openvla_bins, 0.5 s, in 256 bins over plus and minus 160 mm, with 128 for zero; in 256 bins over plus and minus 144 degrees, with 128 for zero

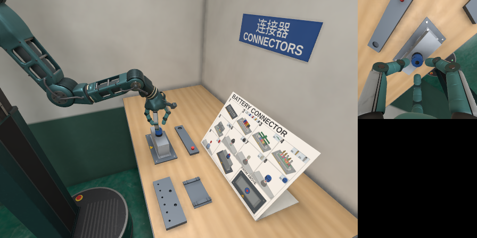R -97 23 839, 3 83 56, -85 31 -42, 40, tips 0 -28 153, 25 14 152, -25 14 153. Base. Camera 1432, -2 -83 -56

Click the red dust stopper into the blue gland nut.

128 127 127 128 128 128 71 128 128 128 128 128 128 128 128 128 129 128 128
